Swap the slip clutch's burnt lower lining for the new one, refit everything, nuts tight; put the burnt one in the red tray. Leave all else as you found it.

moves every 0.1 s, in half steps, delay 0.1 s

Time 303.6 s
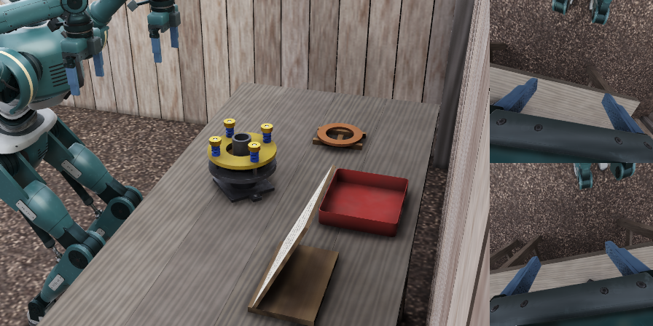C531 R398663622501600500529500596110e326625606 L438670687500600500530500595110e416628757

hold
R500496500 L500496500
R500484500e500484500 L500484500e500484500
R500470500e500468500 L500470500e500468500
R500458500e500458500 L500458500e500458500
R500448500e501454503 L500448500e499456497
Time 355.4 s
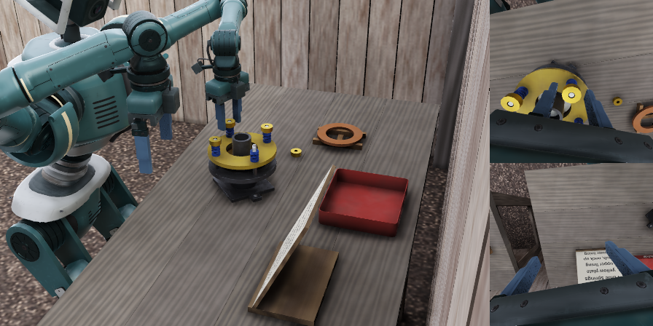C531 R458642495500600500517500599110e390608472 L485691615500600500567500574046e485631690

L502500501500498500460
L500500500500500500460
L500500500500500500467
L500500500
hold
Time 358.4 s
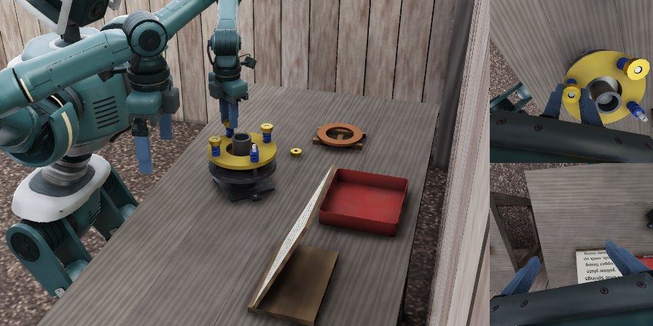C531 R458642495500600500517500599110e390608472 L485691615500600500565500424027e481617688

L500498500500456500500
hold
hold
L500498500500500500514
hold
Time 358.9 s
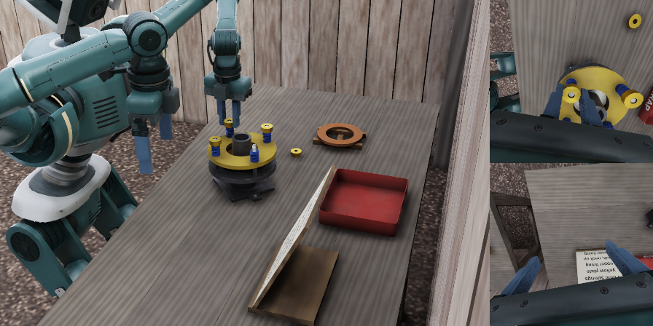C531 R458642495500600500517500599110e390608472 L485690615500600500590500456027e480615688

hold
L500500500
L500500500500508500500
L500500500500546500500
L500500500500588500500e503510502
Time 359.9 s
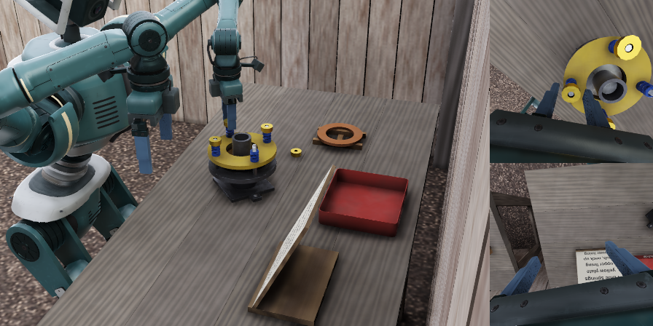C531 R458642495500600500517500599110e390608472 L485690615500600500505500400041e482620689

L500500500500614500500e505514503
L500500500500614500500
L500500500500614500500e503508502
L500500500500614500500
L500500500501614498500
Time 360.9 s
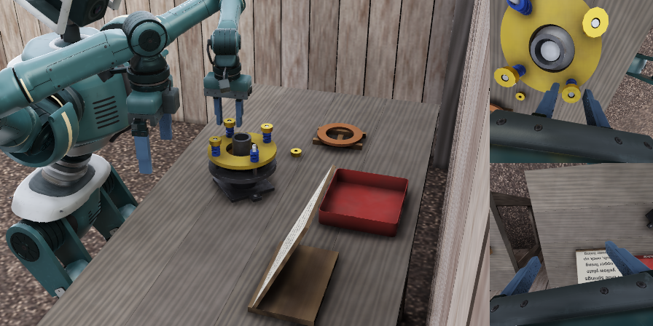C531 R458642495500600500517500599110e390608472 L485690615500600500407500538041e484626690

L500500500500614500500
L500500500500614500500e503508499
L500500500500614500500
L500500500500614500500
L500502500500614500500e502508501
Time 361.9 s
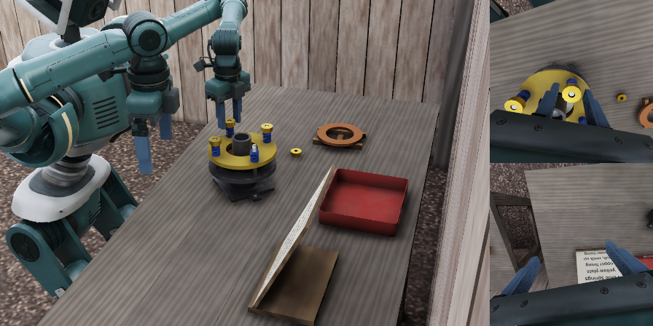C531 R458641495500600500517500599110e390608472 L485690615500600500580501560041e485631690

L500500500500526500500
L500500500
L500500500500492500500
L500500500500452500493
L500500500500410500504e497492501
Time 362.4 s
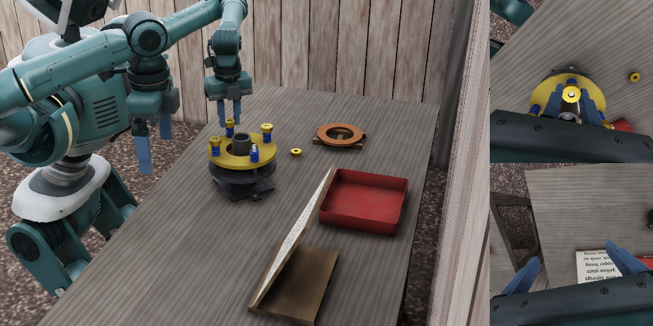C531 R458642495500600500517500599110e390608472 L485690615499600500594501535027e486632690

L500500500500390500500
L500500500500386500500
L500500500500386500500e497488501
L500500500500386500500
L500500500500386500500
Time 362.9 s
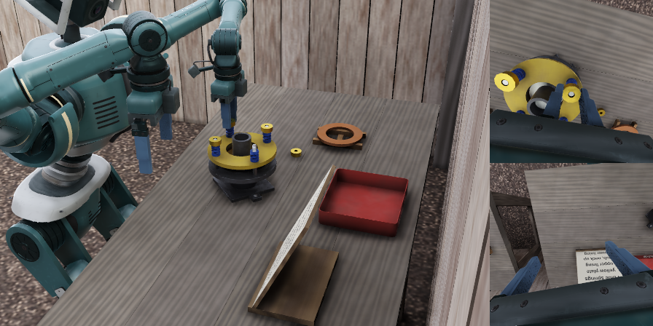C531 R458641495500600500517500599110e390608472 L485690615500600500526500596027e485630690

L500500500500386500500e496488499
L498500499500384500500
L498500499500384500500
L498500499500386500500e498486496
L498500499500386500500
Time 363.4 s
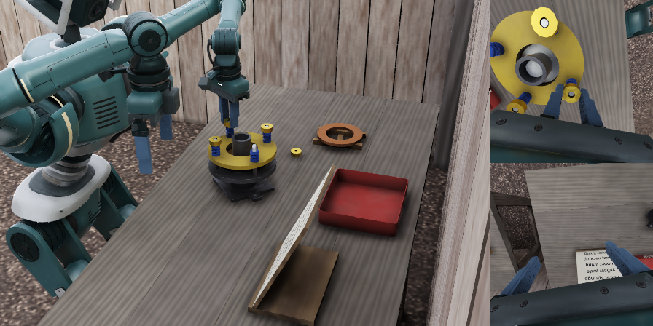C531 R458642495500600500517500599110e390609472 L485690615500600500429500570027e484628690

L499500497499386502500
L501500498499386502500e497488498
L501500498500386500500
L501500498500384500500
L501500498499386502500e494488498
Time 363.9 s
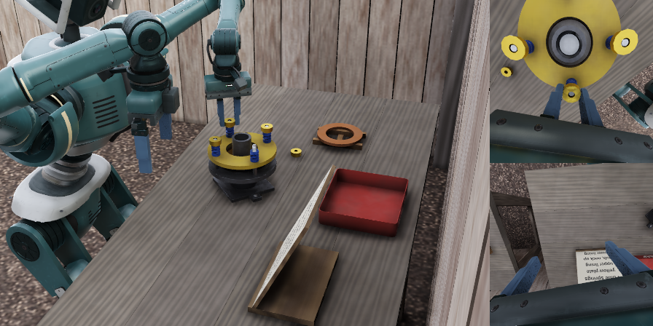C531 R458641495500600500517500599110e390608472 L485690615500600500404500473027e483624690

L501500498499386502500
L501500498500386500500
L501500498500386500500e497486498
L501500498500384500500
L501500498500386500500e496484499
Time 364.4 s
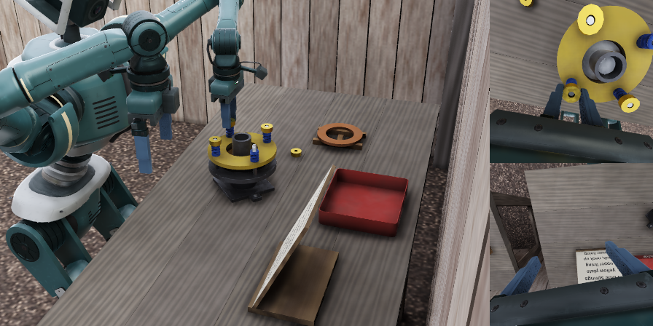C531 R458641495500600500517500599110e390608472 L485690615500600500476500403027e482621689

L501500498498386499500
L501500498500384500500e494482498
L501500498500384500500
L501500498500394500500
L500500500500432500500
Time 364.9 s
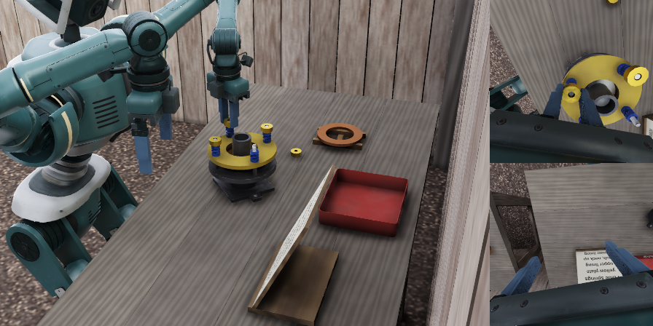C531 R458642495500600500517500599110e390608472 L485690615500600500573500432027e481616688

Le496492499
hold
hold
L500500500500500500514
hold
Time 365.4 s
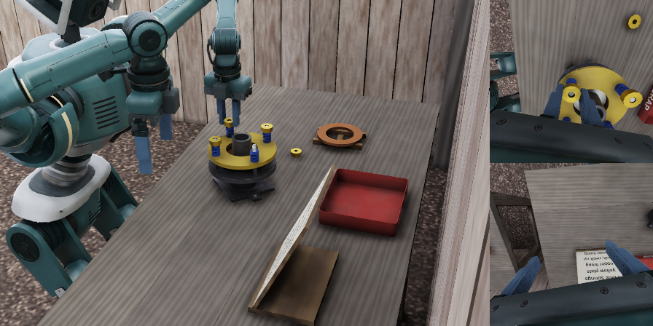C531 R458642495500600500517500599110e390608472 L485690615500600500590500457027e480615687

hold
hold
L500500500500508500500
L500500500500548500500
L500500500500590500500
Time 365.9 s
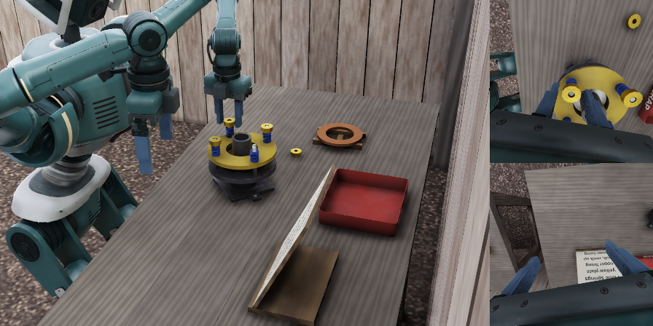C531 R458642495500600500517500599110e390608472 L485690615500600500589500455041e480615687

L500500500500608500500e506514506
L500500500498614499500
L500500500500616500500
L500500500500614500500e505512503
L500500500500614500500
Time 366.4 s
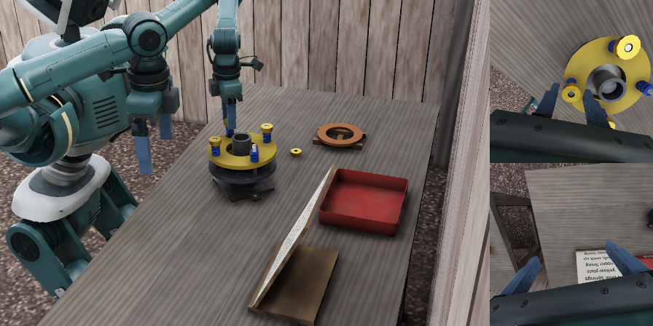C531 R458641495500600500517500599110e390608472 L485690615500600500515500401041e482620689

L500500500500614500500
L500500500500614500500e503512502
L502500501500614500500
L500500500498614499500
L500500500498614499500e502510501
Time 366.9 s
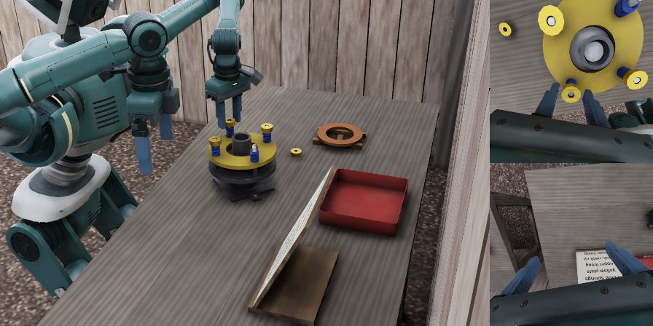C531 R458642495500600500517500599110e390608472 L485690615500600500422500438041e483623689

L500500500500614500500
L500500500500614500500
L500502500500614500500e503512502
L500500500500616500500
L500500500500614500500
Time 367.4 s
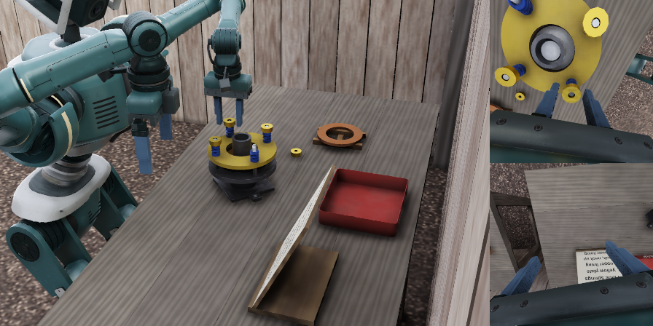C531 R458642495500600500517500599110e390608472 L485690615500600500407500538041e484626690

L500500500500612500500e503510502
L500500500500614500500
L500500500498614499500e501508503
L500500500500614500500
L500500500501614498500
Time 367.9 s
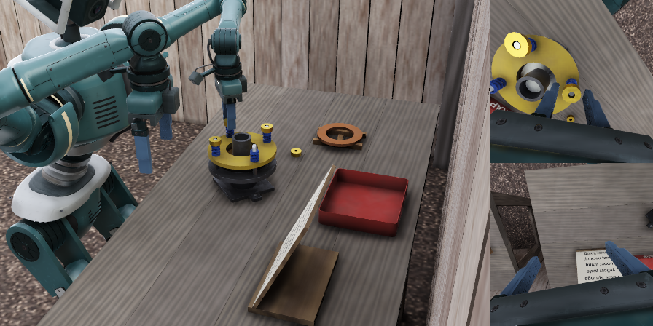C531 R458642495500600500517500599110e390608472 L485690615499600499487501599041e485629690

L500500500500614500500e503508499
L500500500500614500500
L500500500500614500500e502504501
L500502500500606500481
L500500500500568500500
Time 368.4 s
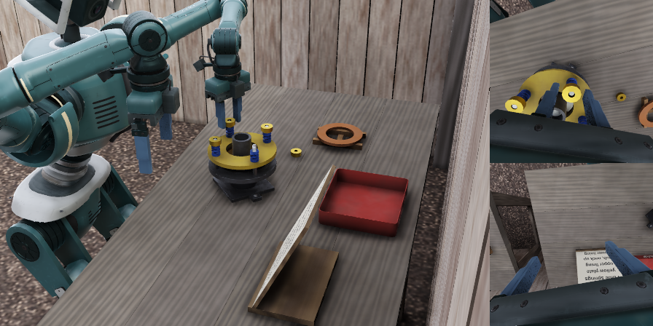C531 R458641495500600500517500599110e390608472 L485690615500600500580500560041e485632690

hold
L500500500500504500500
L500500500500492500500
L500500500500452500493
L500500500500410500504e497490501
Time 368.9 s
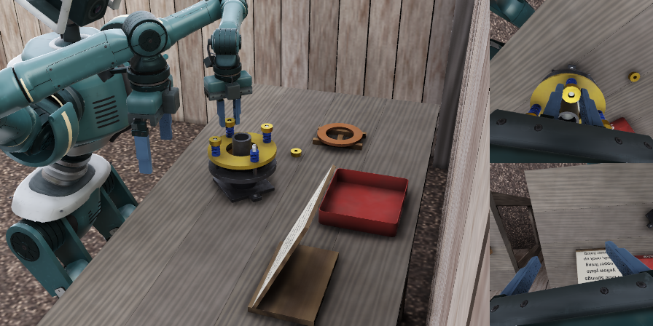C531 R458642495500600500517500599110e390608472 L485690615499600500594501535027e486632690

L500500500500390500500
L500500500500386500500
L500500500500386500500e496488499
L500500500500386500500
L500500500500386500500
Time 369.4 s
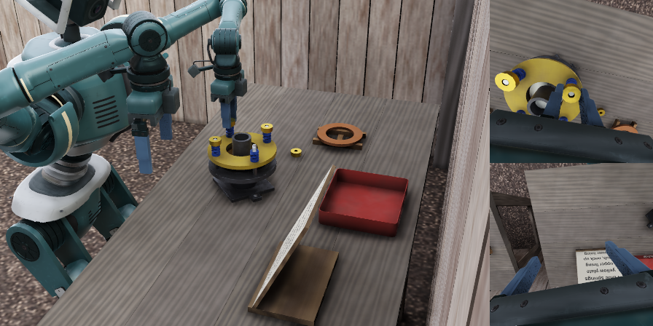C531 R458642495500600500517500599110e390608472 L485690615500600500526500597027e485630690

L500500500500386500500e497488501
L500498500500386500500
L500498500500386500500
L500498500500386500500e497488498
L500498500500386500500
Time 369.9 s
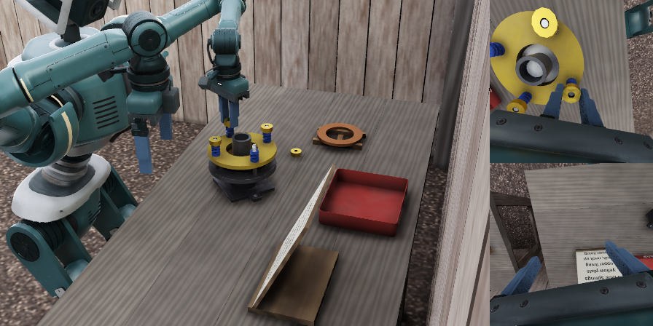C531 R458642495500600500517500599110e390608472 L485690615500600500429500570027e484628690

L501498498499386502500e495484497
L501498498499386502500
L501498498500386500500
L501498498500384500500e497490501
L501498498499386502500
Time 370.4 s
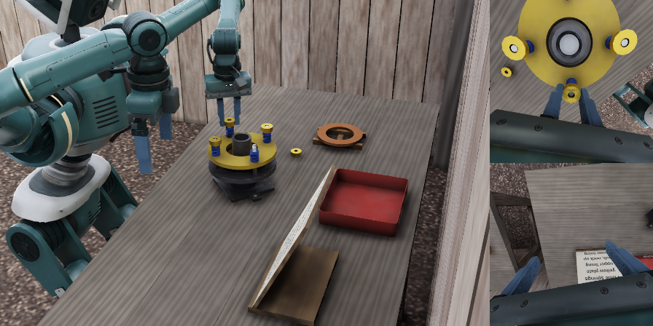C531 R458641495500600500517500599110e390608472 L485690615500600500404500473027e483624690

L501498498499386502500e494484498
L501498498500386500500
L501498498500386500500
L501498498498386499500e493486500
L501498498500386500500
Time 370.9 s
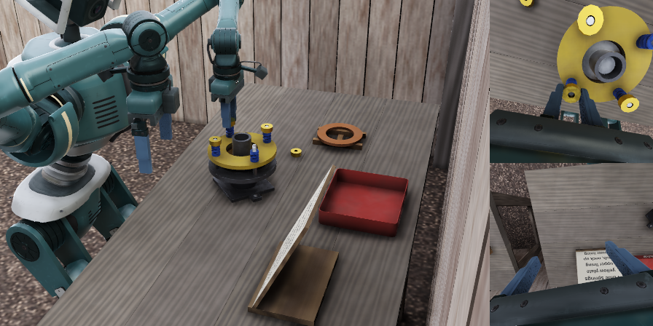C531 R458642495500600500517500599110e390608472 L485690615500600500487500401027e482620689

L501498498500384500500
L501498498498384499500e492482497
L501498498500386500500
L501498498500394500500
L500498500498432499500
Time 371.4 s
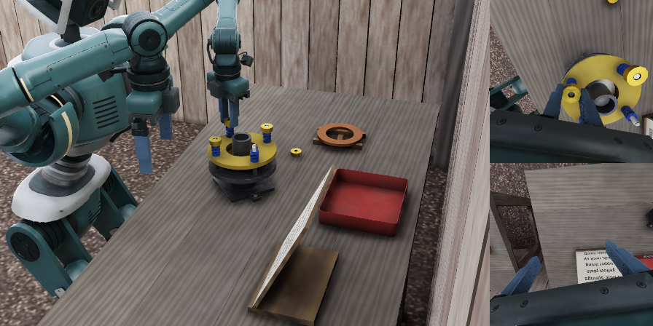C531 R458641495500600500517500599110e390608472 L485690615500600500573500432027e481616688

hold
L500500500500496500500
hold
L501500498500500500514
hold
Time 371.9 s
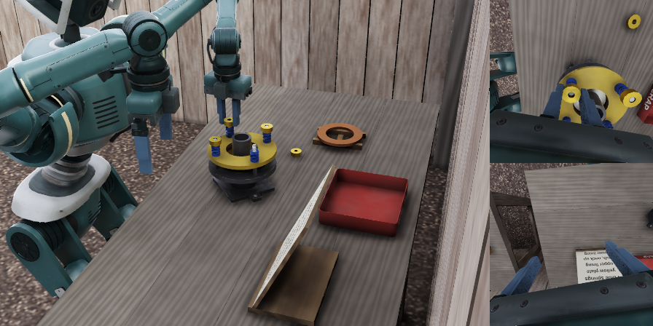C531 R458641495500600500517500599110e390608472 L485690615500600500590500457027e480616688

hold
L499500502
L499500502500508500500
L500500500500546500500e501502503
L500500500500588500500
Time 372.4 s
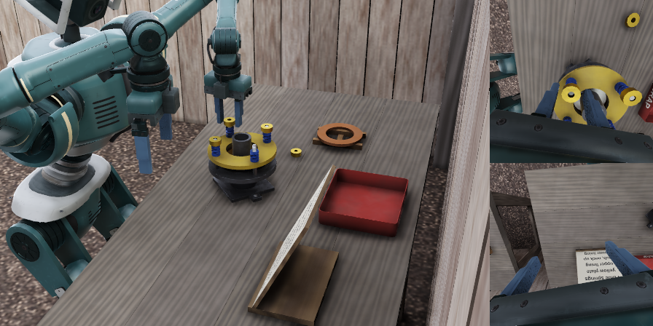C531 R458642495500600500517500599110e390608472 L485690615500600500587500451041e480616688

L500500500500610500500
L500500500500614500500e506514506
L500500500500616500500
L500500500498614499500
L500500500498614499500e502512504
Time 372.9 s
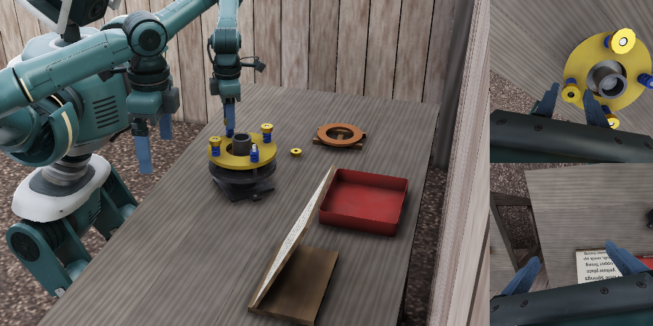C531 R458641495500600500517500599110e390608472 L485690615499600500505500400041e482619689

L500500500500614500500
L500500500501616498500
L500500500500614500500e503512502
L500500500500614500500
L500500500500614500500
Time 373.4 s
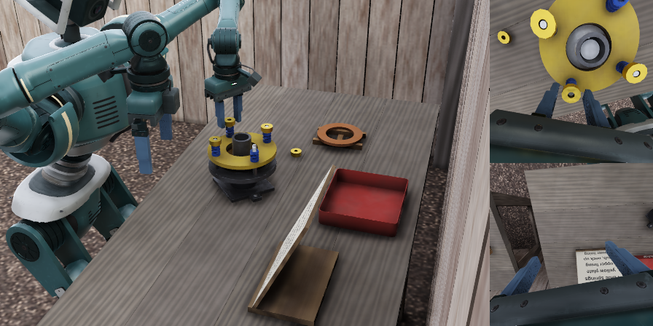C531 R458642495500600500517500599110e390608472 L485690615500600500410500456041e483624690

L500500500500614500500e503510502
L500500500500614500500
L500500500498614499500
L500500500500616500500e503510502
L500500500500616500500
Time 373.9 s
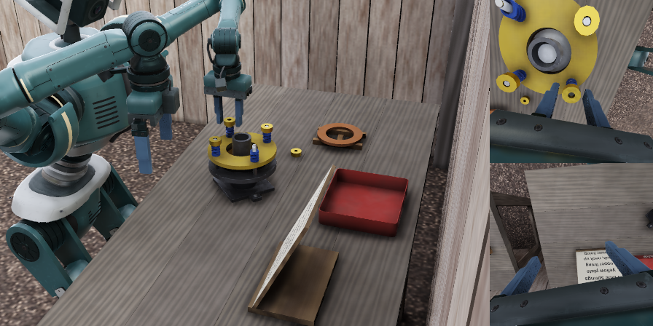C531 R458642495500600500517500599110e390608472 L485690615500600499412500547041e484627690

L500500500500614500500
L500500500500614500500e502508501
L500500500500614500500
L500500500500614500500
L502500501500614500500e502508501
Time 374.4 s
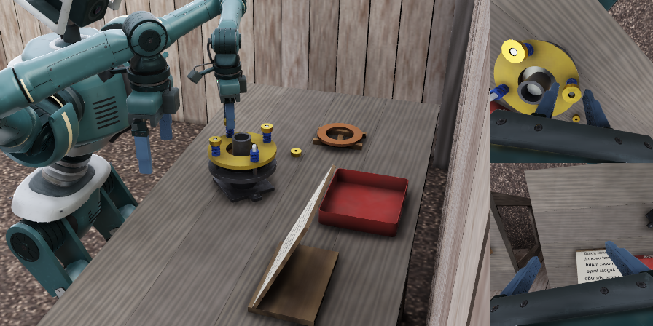C531 R458642495500600500517500599110e390609472 L485690615499600500509500600041e485630690

L502500501498614499500
L500500500500614500500
L500502500500614500500e503506499
L500500500500606500481
L500500500500566500500
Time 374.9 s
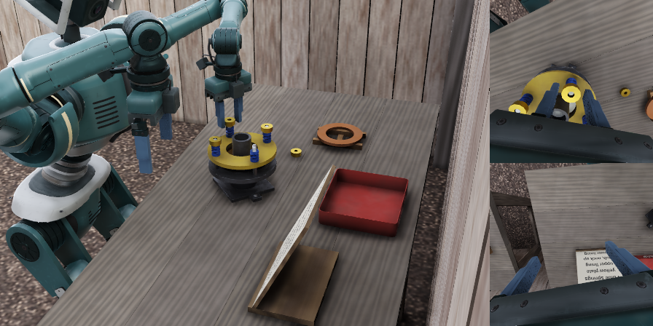C531 R458641495500600500517500599110e390608472 L485690615499600499586501551040e485632690

L500500500500524500500
L500500500
L500500500500492500500
L500500500500452500493
L500500500500410500504e497490501
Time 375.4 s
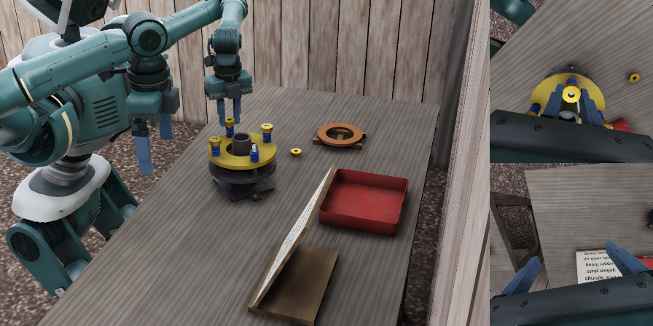C531 R458642495500600500517500599110e390608472 L485690615499600500592501539027e485632690

L500500500500390500500
L500500500500386500500
L500500500500386500500e496488499
L500500500500386500500
L500500500500386500500
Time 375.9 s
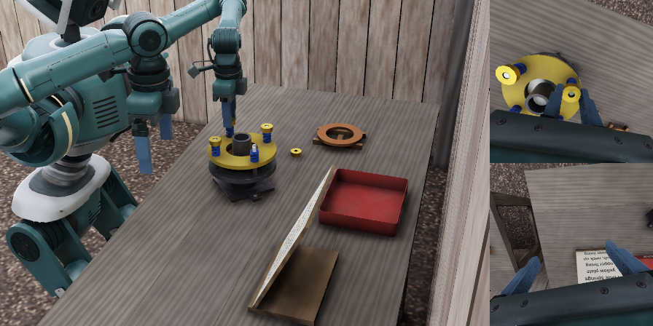C531 R458642495500600500517500599110e390608472 L485689615500600499516501599027e485630690

L500500500500386500500e497488501
L500500500500386500500
L500500500499386502500
L500500500499384502500e495486497
L501500498500386500500
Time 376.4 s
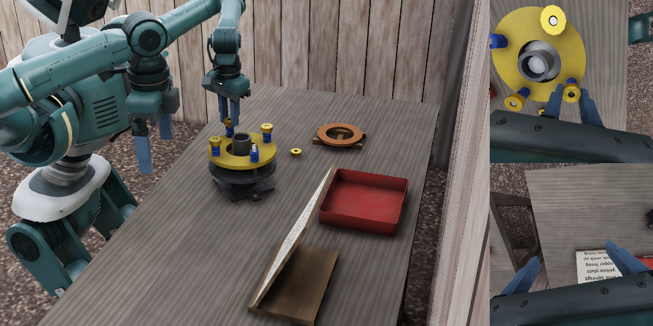C531 R458641495500600500517500599110e390608472 L485689615500600499416500554027e484626690

L501500498500386500500
L501500498499386502500
L501500498499384502500e496488499
L501500498499384502500
L501500498499386502500
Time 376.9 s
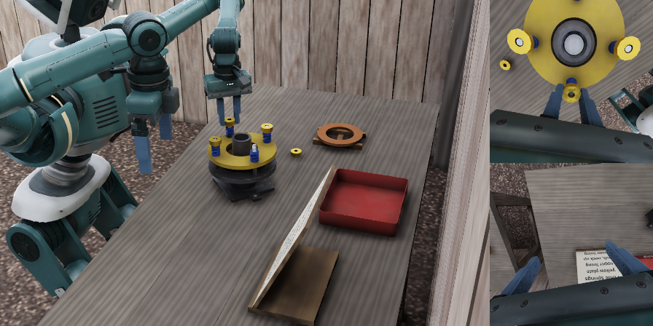C531 R458642495500600500517500599110e390608472 L485689615500600500407500462027e483624690

L501500498499386502500e495486497
L501500498499384502500
L501500498499386502500
L501500498499386502500e494484498
L501500498500386500500
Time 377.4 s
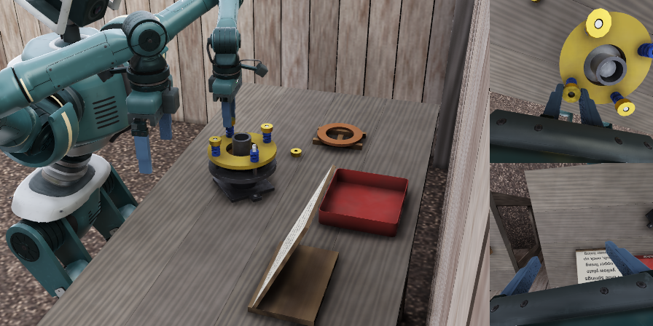C531 R458642495500600500517500599110e390608472 L485689615500600500487500401027e482621689

L501500498500386500500
L501500498500386500500e496486499
L501500498500384500500
L501500498500392500500e492482497
L500500500500432500500
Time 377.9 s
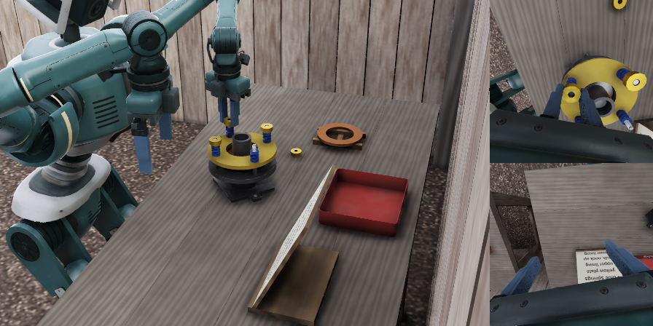C531 R458641495500600500517500599110e390608472 L485689615500600500580500440027e481617688

hold
L500500500500496500500
hold
hold
L500500500500500500514
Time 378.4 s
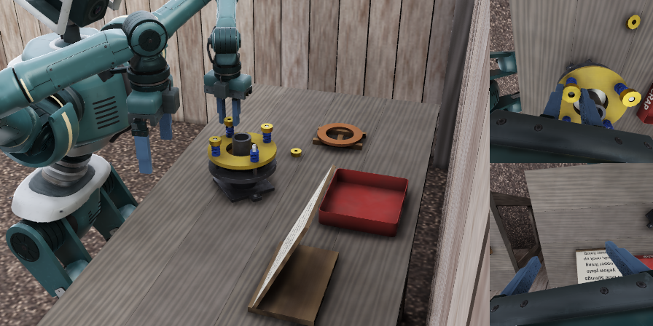C531 R458641495500600500517500599110e390609472 L485689615500600500590500457027e480615688

hold
hold
hold
L500500500500508500500
L500500500500548500500
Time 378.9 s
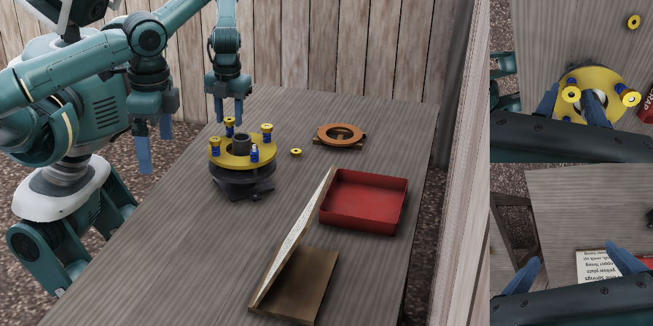C531 R458642495500600500517500599110e390608472 L485689615500600500590500457041e480615688

L502500501500592500500e504512505
L502500501500612500500
L500500500498616499500
L500500500500614500500e507514504
L500500500500616500500
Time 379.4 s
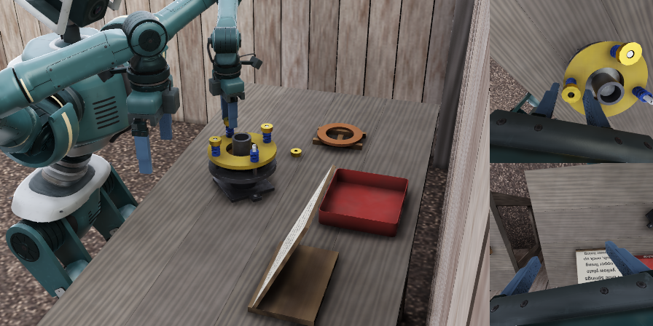C531 R458642495500600500517500599110e390609472 L485689615500600499525500403041e481619689

L501500498500616500500
L500502500498616499500e503514502
L500500500498616499500
L499500502500616500500
L500500500501616498500e504510501
